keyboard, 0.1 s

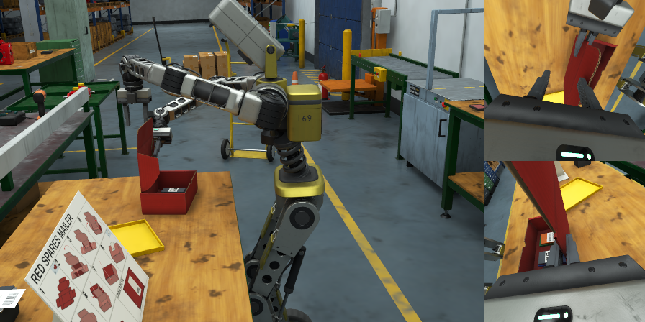R -351 553 1820, -5 47 -88, -100 0 6, 8. L -391 422 1788, 0 100 0, 100 1 -7, 54. Base. Camera 1514, -1 31 95, 100 3 0

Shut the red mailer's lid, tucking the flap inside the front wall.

R> x8 L> d8 f3 s1
